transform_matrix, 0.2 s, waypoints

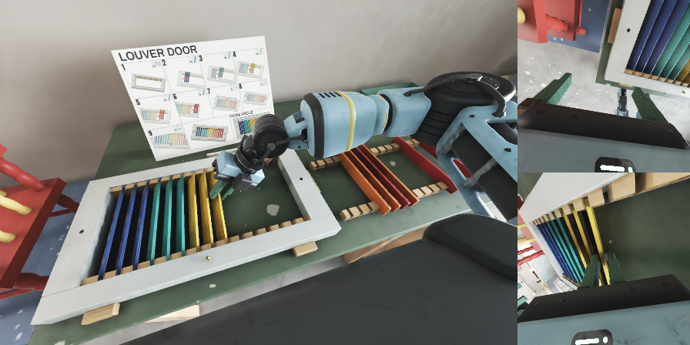R 464 13 876, 0 64 -77, 0 -77 -64, 16. L 341 351 1029, 0 0 -100, 0 -100 0, 110. Base. Camera 203 -21 1258, 61 -18 -77, -28 -96 0
right matrix: 1.000 0.002 -0.003 0.464 0.003 -0.768 0.640 0.013 -0.001 -0.640 -0.768 0.876; gripper: 0.016
left matrix: 1.000 0.001 0.000 0.341 0.001 -1.000 0.000 0.351 0.000 0.000 -1.000 1.029; gripper: 0.110
base: 0.000 0.000 0.000

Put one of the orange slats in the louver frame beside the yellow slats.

right matrix: 1.000 0.002 -0.003 0.465 0.003 -0.768 0.640 -0.001 -0.001 -0.640 -0.768 0.892
